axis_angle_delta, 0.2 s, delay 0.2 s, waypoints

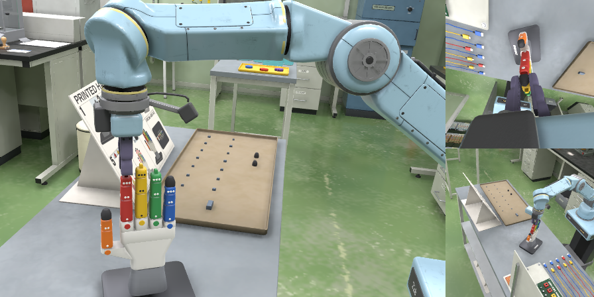R 697 149 1154, -2 3 -100, 49 -87 -3, 14. Base. Camera 458 721 1430, 15 -92 -37, -98 -19 7

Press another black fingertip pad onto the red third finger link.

position: 0.0 0.0 -1.7; gripper: 0.0
base: 0.0 0.0 0.0
